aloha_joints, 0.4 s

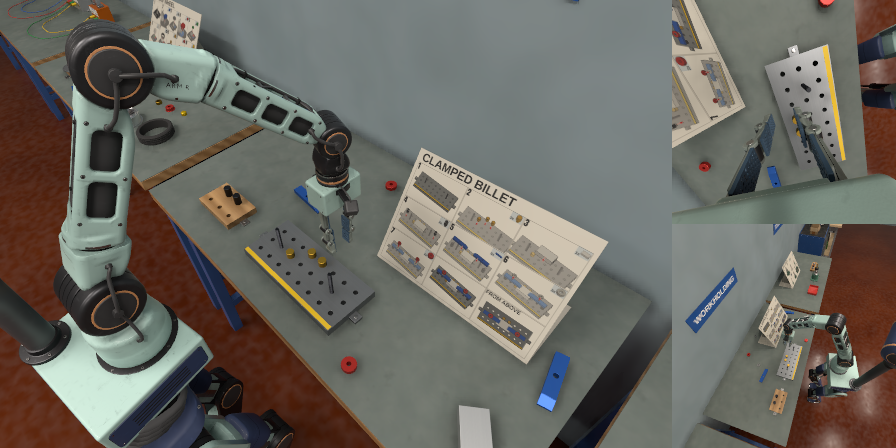R joints 7 22 -17 111 9 48 -105, 448 -157 153, 0 0 -100, -97 23 0, 36. Torso joints 407. Base. Camera -32 -572 869, 52 45 -73, 60 -80 -7
[0.116, 0.392, -0.294, 1.933, 0.152, 0.837, -1.826, 0.26, 0.407, 0.000, 0.000, 0.000]

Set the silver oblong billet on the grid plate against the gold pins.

[0.117, 0.391, -0.294, 1.933, 0.153, 0.837, -1.827, 0.26, 0.407, 0.015, -0.060, -0.070]
